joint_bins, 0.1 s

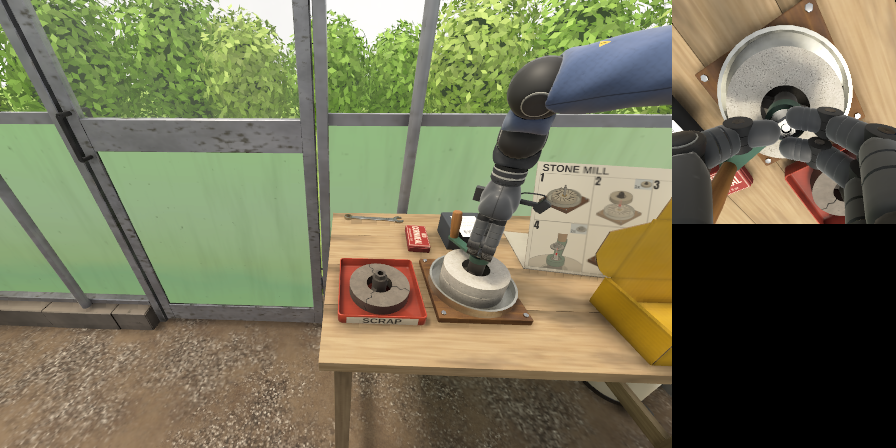R joints 135 41 -130 114 -70 27 7, 692 -272 929, -1 0 -100, -87 50 1, 1, tips 0 -15 159, 15 11 161, -15 7 159. Torso joints 495. Base. Head 7 32. Camera 144 6 1332, 84 10 -54, 12 -99 0

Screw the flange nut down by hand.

128 129 129 128 127 128 165 0 128 129 127 128 127 128 128 127 128 128 128 128 128 128 128
